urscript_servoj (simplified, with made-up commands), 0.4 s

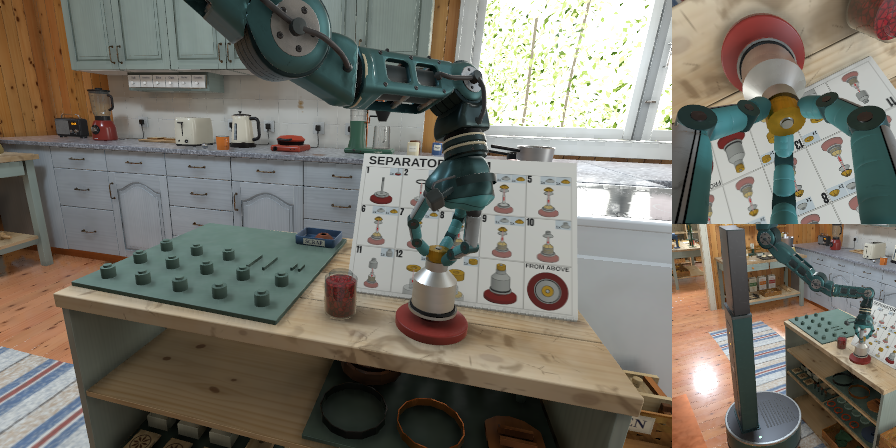R joints 40 46 43 -25 -90 -85, 481 -363 139, 19 19 -96, 68 68 27, 26, tips 0 -21 151, 19 11 152, -18 10 151. Torso joints 784. Base. Camera -102 -421 340, 89 37 -28, 39 -92 3
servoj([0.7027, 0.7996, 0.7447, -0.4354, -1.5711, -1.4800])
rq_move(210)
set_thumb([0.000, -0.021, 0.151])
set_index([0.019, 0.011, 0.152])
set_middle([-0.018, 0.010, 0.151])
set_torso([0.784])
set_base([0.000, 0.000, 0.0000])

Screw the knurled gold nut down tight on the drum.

servoj([0.7068, 0.8437, 0.6540, -0.2301, -1.8625, -0.5627])
rq_move(236)
set_thumb([0.000, 0.005, 0.136])
set_index([-0.014, -0.008, 0.127])
set_middle([0.015, -0.009, 0.128])
set_base([0.000, 0.000, 0.0003])
